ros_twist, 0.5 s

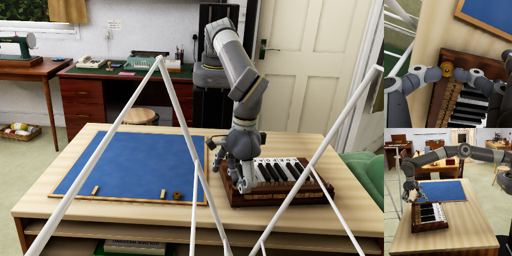R 823 47 70, 0 0 -100, -95 -31 0, 16, tips 0 -22 159, 30 97 175, 0 17 161, -30 99 175. Base. Camera 1553 -67 570, -91 -3 -42, -4 100 3

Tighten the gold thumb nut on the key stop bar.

twist: {linear: {x: 0.000, y: 0.000, z: 0.000}, angular: {x: 0.00, y: 0.00, z: 0.00}}
gripper: {position: 0.027}
thumb: {thumb_x: 0.000, thumb_y: -0.030, thumb_z: 0.011}
index: {index_x: 0.000, index_y: 0.010, index_z: -0.005}
middle: {middle_x: 0.000, middle_y: 0.038, middle_z: 0.017}
ring: {ring_x: 0.000, ring_y: 0.005, ring_z: -0.003}
cmd_vel: {linear: {x: 0.000, y: 0.000}, angular: {z: 0.000}}
